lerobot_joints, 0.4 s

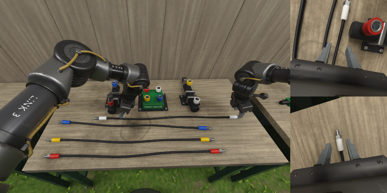R joints 96 45 -129 78 -69 -8 35, 537 -544 69, 0 -37 -93, -100 1 0, 40. L joints 94 -7 -127 71 -77 10 75, 550 117 73, 1 38 -93, 100 -3 0, 40. Torso joints 763. Base. Camera 129 -3 658, 68 -2 -74, -3 -100 0
{"right_j1.pos": 95.5, "right_j2.pos": 45.3, "right_j3.pos": -128.6, "right_j4.pos": 78.4, "right_j5.pos": -69.1, "right_j6.pos": -7.6, "right_j7.pos": 35.4, "right_grip.pos": 36, "left_j1.pos": 93.9, "left_j2.pos": -7.4, "left_j3.pos": -126.9, "left_j4.pos": 71.0, "left_j5.pos": -77.3, "left_j6.pos": 10.4, "left_j7.pos": 75.3, "left_grip.pos": 36, "t1.pos": 763.4, "forward.pos": 0.0, "left.pos": 0.0, "turn_left.pos": 0.0}

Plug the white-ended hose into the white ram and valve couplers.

{"right_j1.pos": 87.5, "right_j2.pos": 43.9, "right_j3.pos": -124.9, "right_j4.pos": 72.4, "right_j5.pos": -66.1, "right_j6.pos": -10.4, "right_j7.pos": 33.0, "right_grip.pos": 36, "left_j1.pos": 93.9, "left_j2.pos": -7.3, "left_j3.pos": -126.9, "left_j4.pos": 71.2, "left_j5.pos": -77.3, "left_j6.pos": 10.3, "left_j7.pos": 75.3, "left_grip.pos": 36, "t1.pos": 763.4, "forward.pos": 0.1, "left.pos": 0.0, "turn_left.pos": 0.0}
